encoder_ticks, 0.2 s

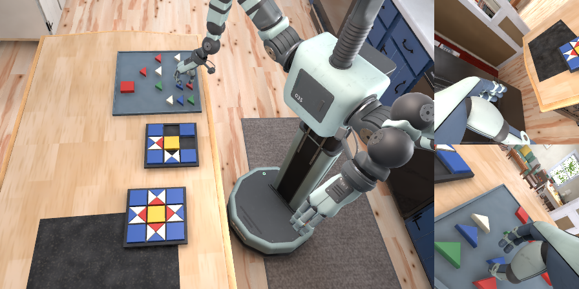R joints 159 38 -54 137 -22 30 -40, 319 -470 71, 2 1 -100, 88 -48 1, 27, tips 13 20 105, 20 59 105, 5 59 105, -8 34 56. L joints 170 45 45 102 72 -25 -41, 471 279 415, 0 0 -100, -100 0 0, 81, tips 13 10 103, 18 -89 104, 3 -89 105, -11 -90 102. Torso joints 828. Base. Camera 820 349 1021, -38 -42 -82, -82 57 8
3852,2485,1431,3602,1801,2395,1590,27,13,20,105,20,59,105,5,59,105,-8,34,56,3987,2565,2556,3211,2863,1758,1586,81,13,10,103,18,-89,104,3,-89,105,-11,-90,102,828,0,0,2048

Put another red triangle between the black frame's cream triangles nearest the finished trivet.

3803,2524,1338,3582,1657,2386,1488,27,13,20,105,20,59,105,5,59,106,-8,34,55,3986,2564,2557,3212,2862,1760,1587,81,13,10,103,18,-89,104,3,-89,105,-11,-90,102,828,0,0,2048
